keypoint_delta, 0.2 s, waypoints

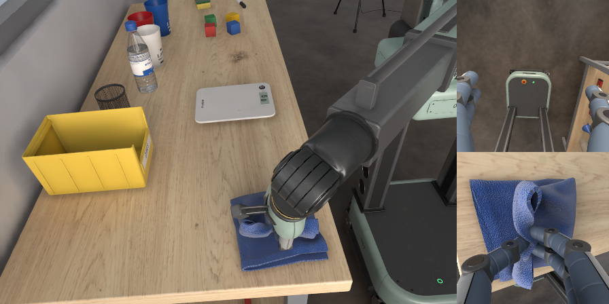R 41 524 382, -8 90 43, -11 -44 89, 0, tips 0 -13 145, 12 4 147, -12 4 147. L 671 386 225, 0 100 0, -100 0 -3, 126, tips 0 75 145, 12 -74 147, -12 -74 147. Camera 1486, -6 67 74, 100 9 0

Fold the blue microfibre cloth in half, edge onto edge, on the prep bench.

R502517485498501501498500501t500530482i500475485m500476487
